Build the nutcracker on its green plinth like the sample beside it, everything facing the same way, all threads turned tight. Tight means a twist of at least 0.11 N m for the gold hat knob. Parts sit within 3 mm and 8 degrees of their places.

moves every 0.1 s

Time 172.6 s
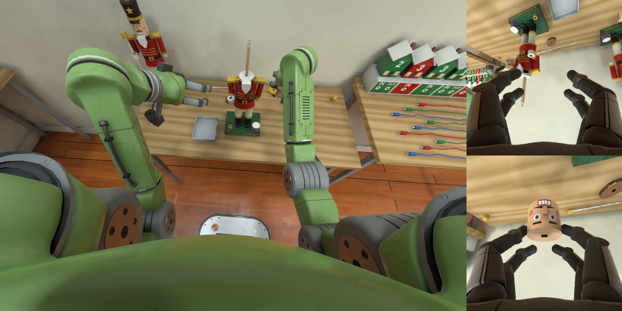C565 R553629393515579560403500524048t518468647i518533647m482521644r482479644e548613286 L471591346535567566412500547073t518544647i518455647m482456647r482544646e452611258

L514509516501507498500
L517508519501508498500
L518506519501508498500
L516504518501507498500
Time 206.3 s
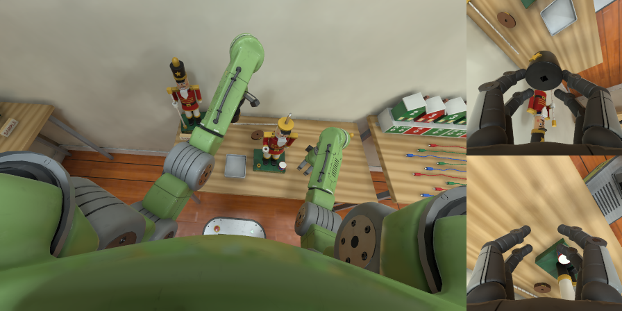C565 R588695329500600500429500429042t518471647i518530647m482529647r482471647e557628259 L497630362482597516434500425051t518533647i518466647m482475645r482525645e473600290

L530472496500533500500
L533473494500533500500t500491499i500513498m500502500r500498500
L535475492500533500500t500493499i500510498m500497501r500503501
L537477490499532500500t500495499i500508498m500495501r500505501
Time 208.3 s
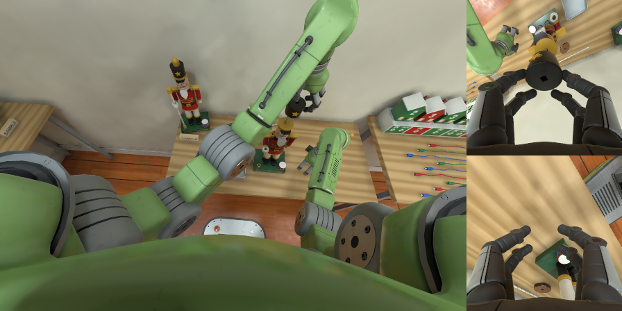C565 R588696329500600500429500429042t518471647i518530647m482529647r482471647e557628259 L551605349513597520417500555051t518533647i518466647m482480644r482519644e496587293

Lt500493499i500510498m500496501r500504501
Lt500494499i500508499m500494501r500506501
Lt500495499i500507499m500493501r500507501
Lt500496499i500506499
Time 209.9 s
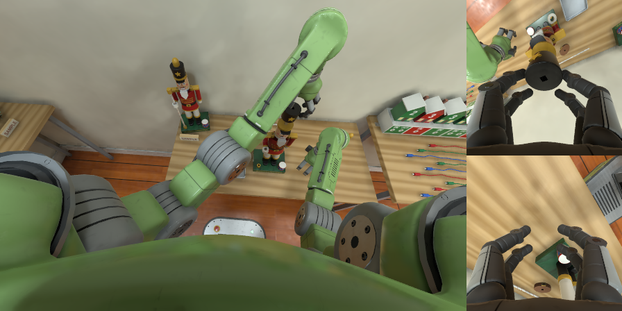C565 R588696330500600500429500429042t518471647i518530647m482529647r482471647e557628259 L550612349513597519418499557052t518533647i518465647m482473646r482526646e494591291

L499508499t500488498i500517497m500509498r500491498e500505498
L499512499501499500500t500489498i500516497e498505497
L498516499501497500500t500491498i500514497m500502500r500499500e497507496
L498516499500497500500t500493499i500511498m500496501r500504501e498507497
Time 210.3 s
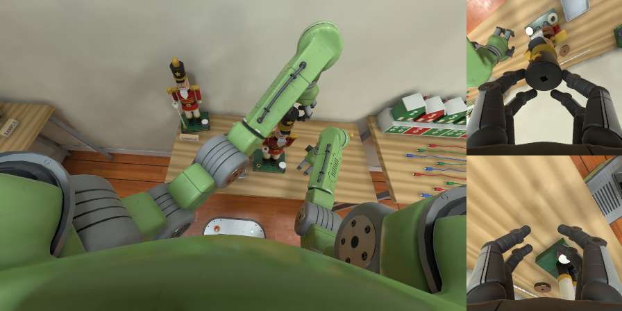C565 R588696330500600500429500429042t518471647i518530647m482529647r482471647e557628259 L550618350512597520416499554051t518532647i518466647m482480644r482520644e493593290

L498513499t500495499i500508499m500493502r500506502e499507498
L498508499t500496499i500507499m500493501r500507501e499505499
L498506499i500506499m500495501r500505501e499504499
L499503499i500507499
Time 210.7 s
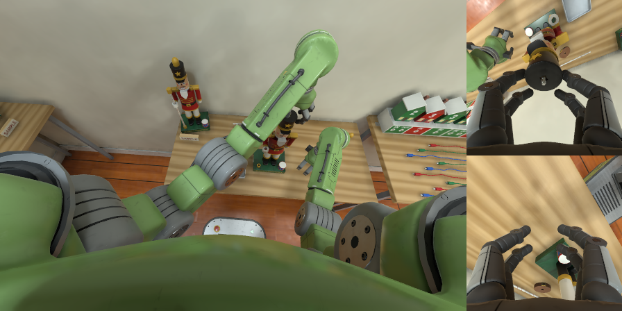C565 R588695330500600500429500429042t518471647i518530647m482529647r482471647e557628259 L550622350512597520416499554052t518533647i518465647m482473646r482527646e492595289

Lt500492499i500512498m500503500r500497500
Lt500489498i500517497m500509498r500491498
hold
Lt500491499i500514498m500504499r500496499
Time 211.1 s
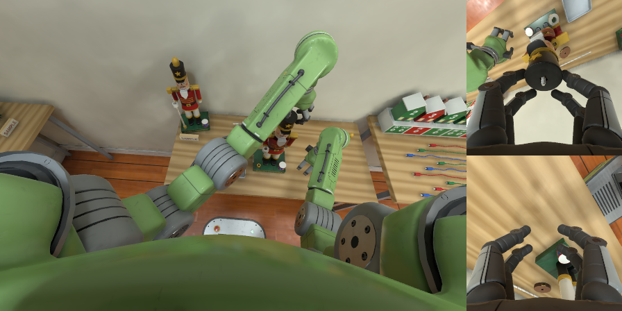C565 R588695330500600500429500429042t518471647i518530647m482529647r482471647e557628259 L550622350512597520416499554051t518532647i518466647m482480644r482519644e492595289

Lt500496499i500506499m500498500r500502500
L498498499t500501500i500499500m500495501r500505501
Lt500501500i500499500m500494501r500506501
Lt500502500i500498500m500495501r500505501
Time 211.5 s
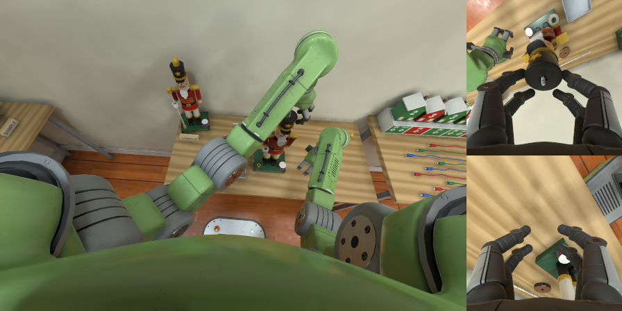C565 R588695330500600500429500429042t518471647i518530647m482529647r482471647e557628259 L550622350512597520416499554055t518534647i518463647m482476645r482524645e492595289

Lt500502500i500498500m500496501r500504501
Lt500504500i500497500m500495501r500505501
Lt500508500i500492500m500486501r500514501
Lt500498500i500501500m500495501r500505501
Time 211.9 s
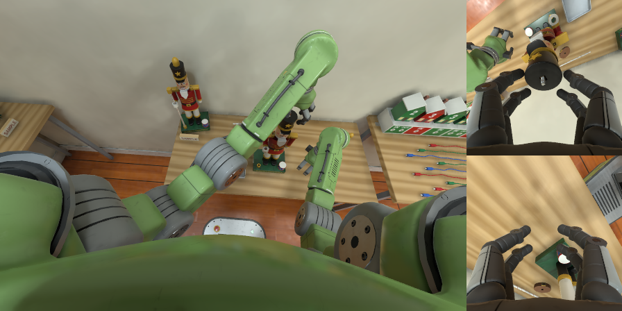C565 R588695330500600500429500429042t518471647i518530647m482529647r482471647e557628259 L550621350512597520416499554065t518540647i518458647m482466646r482533646e492595289

L497490497500499499500t500490500i500509500m500509501r500491501
L493478494500499498500t500488500i500512500m500512500r500488500
L481466493500497492500t500487500i500512500m500512500r500488500
L467458492499494484500t500497498i500507498m500502498r500498498
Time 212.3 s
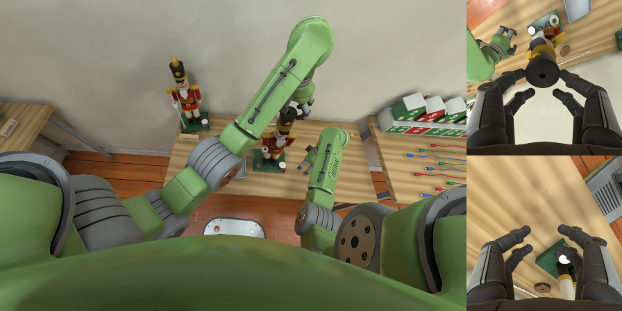C565 R588696329500600500429500429042t518471647i518530647m482529647r482471647e556628259 L545612348519596521414506551053t518531648i518462648m482478647r482522647e489592288

L454455492500492478500t500494497i500515496m500506497r500494497
Re500499501 L445456493502491476500t500490496i500522494m500510495r500490495e455513488
L442458493505492476500t500487497i500519496
L443460493507493476500t500485497i500519497m500508498r500492498
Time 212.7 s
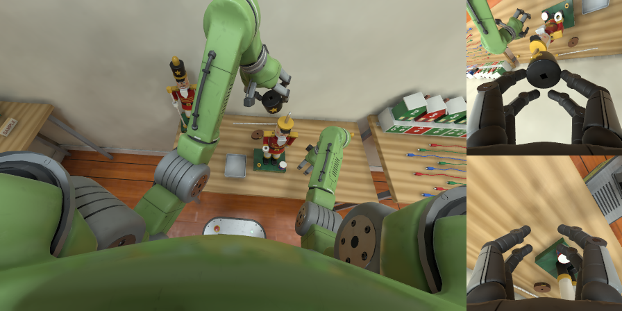C565 R589694330500600500429500429042t518471647i518530647m482529647r482471647e558627259 L525592345548583529416533542052t518533647i518465646m482487642r482513642e472596282

L444459493510494478500m500504500r500497500
L444460493513495480500i500519496m500502500
L445459493515496483500
L446459493516497486500
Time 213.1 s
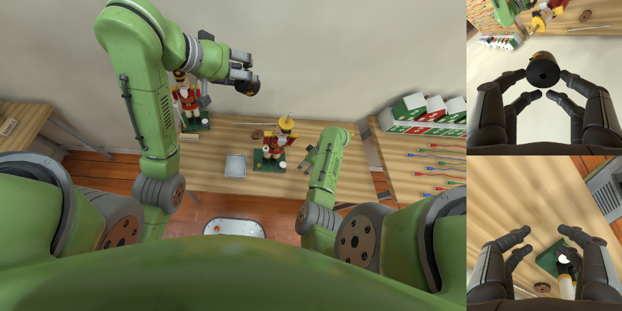C565 R588694330500600500429500429042t518471647i518530647m482529647r482471647e557627259 L502575343565560547424547545052t518532647i518464647m482489642r482511642e457603275

L447458494517498490500
L447457494518499493500
L447456495518499496500
L448456495517500498500
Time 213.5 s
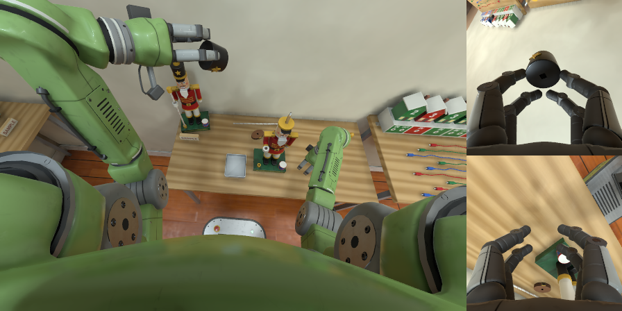C565 R588694330500600500429500429042t518471647i518530647m482529647r482471647e558627259 L481557342569540561427542555052t518532647i518464647m482489642r482511642e447603274

L448456495516500501500
L447456494514500503500
L449457494512500504500
L452459495510500505500
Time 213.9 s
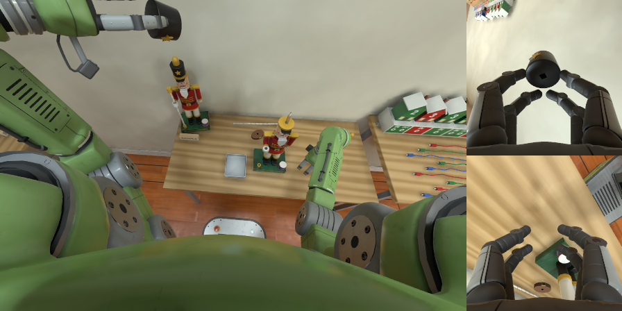C565 R589694330500600500429500429042t518471647i518530647m482529647r482471647e558627259 L460539340568531567426528562052t518532647i518464647m482489642r482511642e432594280

L461466496508500505500
L471474496506500504500
L483484497
L494492498
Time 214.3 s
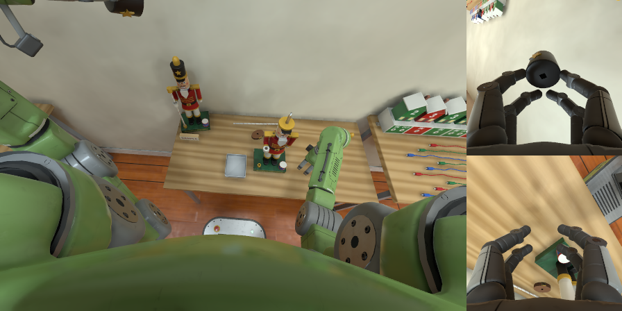C565 R589694330500600500429500429042t518471647i518530647m482529647r482471647e558627259 L449530339566530568425520564052t518532647i518464647m482489642r482511642e422585281

L500497499501499500500
L501499499
hold
B503497500
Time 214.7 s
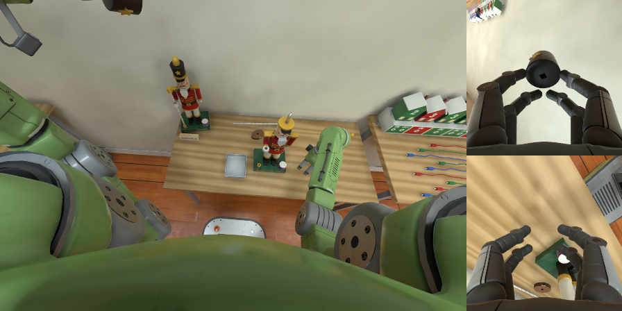C565 R589694330500600500429500429042t518471647i518530647m482529647r482471647e558627259 L449530339566530569425520563052t518532647i518464647m482489642r482511642e422585281

B508490500
B516481500
B524472500
B531464500
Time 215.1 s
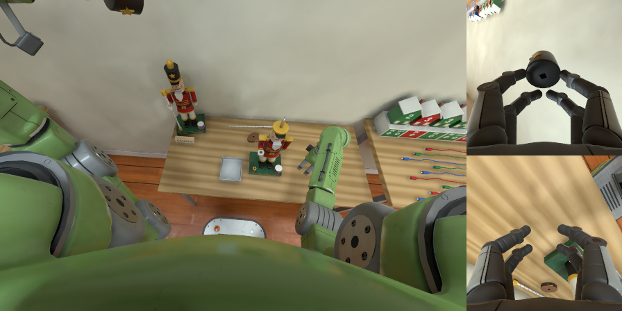C565 R590694331500600501429501429042t518471647i518530647m482529647r482471647e558627259 L450530339566529569425520563052t518532647i518464647m482489642r482511642e422585282

B537457500
B541453500
B543450500
B544449500
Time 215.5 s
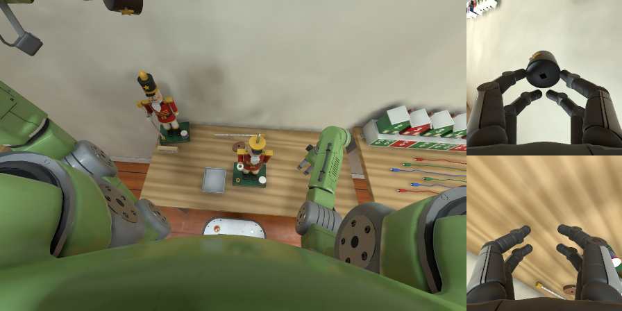C565 R588695330500600500429500429042t518471647i518530647m482529647r482471647e554627257 L449530339566530569425520563052t518532647i518464647m482489642r482511642e419585279

B544449500
B542451500
B539454499
B534460499
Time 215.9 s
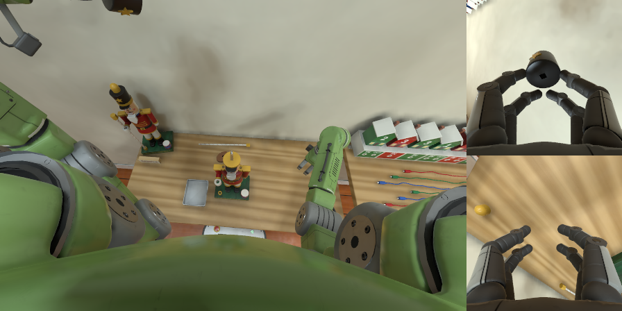C565 R588695329500600500429500429042t518471647i518530647m482529647r482471647e555627257 L449530339566530569425519563052t518532647i518464647m482489642r482511642e419585279

B529467500
B522475500
B514483500
hold
